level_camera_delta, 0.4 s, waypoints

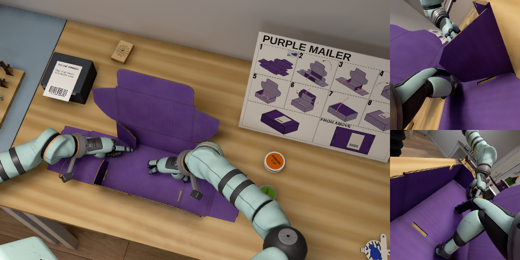R -86 1334 438, -3 100 2, -96 -3 29, 81, tips 13 -9 102, 18 89 104, 4 90 105. L -244 1346 511, 19 97 16, -94 22 -24, 0, tips 28 -65 80, 24 -92 102, 4 -34 54. Base. Camera 1346, -1 92 39, 100 1 0

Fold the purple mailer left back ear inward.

R500510500499500498491t500504501i500500500m498494502 L458498493494520504500t500500500i500502500m500500501
